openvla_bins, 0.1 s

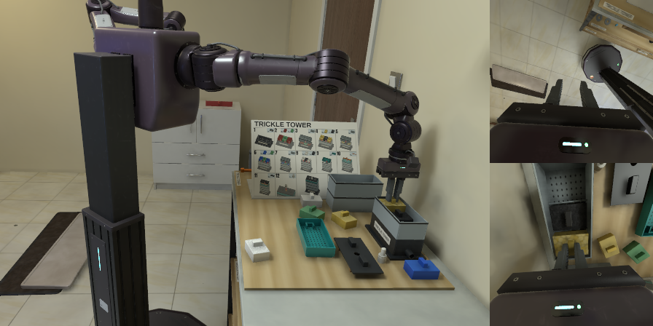R 451 105 1111, -5 94 33, -100 -2 -7, 11. L -276 -292 1521, -5 94 34, 30 34 -89, 34. Base. Camera 584, 5 -94 -34

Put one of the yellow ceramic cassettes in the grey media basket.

128 132 130 128 128 128 0 128 128 128 128 128 128 79 128 128 128
